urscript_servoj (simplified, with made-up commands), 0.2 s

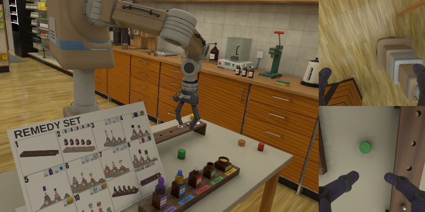R joints 78 65 -101 106 -70 -11 25, 315 -420 138, 1 -1 -100, -24 97 -1, 40, tips 0 -29 146, 0 28 146. L joints -26 147 34 115 -59 40 -113, 345 323 418, 0 0 -100, 0 -100 0, 126, tips 0 75 146, 0 -74 147. Torso joints 688. Base. Camera -261 -1216 547, 46 82 -33, 88 -47 6
right: servoj([1.3638, 1.1369, -1.7633, 1.8433, -1.2224, -0.1961, 0.4406])
right: rq_move(174)
right: set_thumb([0.000, -0.029, 0.146])
right: set_index([0.000, 0.028, 0.146])
left: servoj([-0.4525, 2.5596, 0.5960, 2.0051, -1.0301, 0.7006, -1.9750])
left: rq_move(0)
left: set_thumb([0.000, 0.075, 0.146])
left: set_index([0.000, -0.074, 0.147])
set_torso([0.688])
set_base([0.000, 0.000, 0.0000])

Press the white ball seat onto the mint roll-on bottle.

right: servoj([1.3525, 0.9546, -1.7391, 1.8044, -1.2560, -0.2110, 0.5477])
left: servoj([-0.4511, 2.5580, 0.5959, 2.0066, -1.0302, 0.7008, -1.9750])
set_base([0.000, 0.000, -0.0001])
